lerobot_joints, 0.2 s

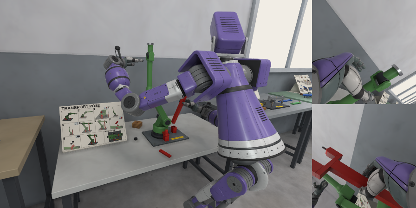R joints 21 6 12 91 118 -59 -11, 477 -125 281, 10 96 25, 97 -15 21, 23, tips 12 28 124, 21 67 125, 4 67 125, -10 43 56. L joints 68 44 -3 87 114 -67 46, 548 223 583, -12 -99 1, -99 12 0, 72, tips 15 -3 124, 24 -90 125, 6 -90 125, -10 -40 66. Torso joints 462. Base. Camera -410 723 614, 79 -54 -29, -55 -83 4
{"right_j1.pos": 21.3, "right_j2.pos": 6.3, "right_j3.pos": 11.8, "right_j4.pos": 91.3, "right_j5.pos": 117.6, "right_j6.pos": -58.7, "right_j7.pos": -10.9, "right_grip.pos": 24, "right_thumb_x.pos": 12.1, "right_thumb_y.pos": 28.4, "right_thumb_z.pos": 124.0, "right_index_x.pos": 21.4, "right_index_y.pos": 66.6, "right_index_z.pos": 125.2, "right_middle_x.pos": 4.3, "right_middle_y.pos": 66.8, "right_middle_z.pos": 124.9, "right_ring_x.pos": -10.0, "right_ring_y.pos": 42.9, "right_ring_z.pos": 55.6, "left_j1.pos": 68.3, "left_j2.pos": 44.2, "left_j3.pos": -3.5, "left_j4.pos": 86.7, "left_j5.pos": 113.6, "left_j6.pos": -67.2, "left_j7.pos": 45.6, "left_grip.pos": 75, "left_thumb_x.pos": 15.0, "left_thumb_y.pos": -3.0, "left_thumb_z.pos": 124.0, "left_index_x.pos": 23.6, "left_index_y.pos": -90.4, "left_index_z.pos": 125.4, "left_middle_x.pos": 6.1, "left_middle_y.pos": -90.5, "left_middle_z.pos": 125.4, "left_ring_x.pos": -9.9, "left_ring_y.pos": -40.2, "left_ring_z.pos": 66.0, "t1.pos": 461.6, "forward.pos": 0.0, "left.pos": 0.0, "turn_left.pos": 0.0}

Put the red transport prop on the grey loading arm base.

{"right_j1.pos": 21.0, "right_j2.pos": 7.7, "right_j3.pos": 9.8, "right_j4.pos": 89.0, "right_j5.pos": 120.7, "right_j6.pos": -57.6, "right_j7.pos": -14.2, "right_grip.pos": 9, "right_thumb_x.pos": 18.5, "right_thumb_y.pos": 68.5, "right_thumb_z.pos": 105.0, "right_index_x.pos": 20.2, "right_index_y.pos": 43.6, "right_index_z.pos": 116.4, "right_middle_x.pos": 4.9, "right_middle_y.pos": 45.5, "right_middle_z.pos": 114.6, "right_ring_x.pos": -9.9, "right_ring_y.pos": 42.7, "right_ring_z.pos": 55.8, "left_j1.pos": 72.8, "left_j2.pos": 42.8, "left_j3.pos": -6.5, "left_j4.pos": 86.1, "left_j5.pos": 112.0, "left_j6.pos": -66.6, "left_j7.pos": 48.1, "left_grip.pos": 75, "left_thumb_x.pos": 15.0, "left_thumb_y.pos": -2.9, "left_thumb_z.pos": 123.9, "left_index_x.pos": 23.6, "left_index_y.pos": -89.9, "left_index_z.pos": 125.3, "left_middle_x.pos": 6.0, "left_middle_y.pos": -90.3, "left_middle_z.pos": 125.4, "left_ring_x.pos": -9.9, "left_ring_y.pos": -40.7, "left_ring_z.pos": 65.9, "t1.pos": 461.8, "forward.pos": 0.1, "left.pos": 0.2, "turn_left.pos": 0.0}
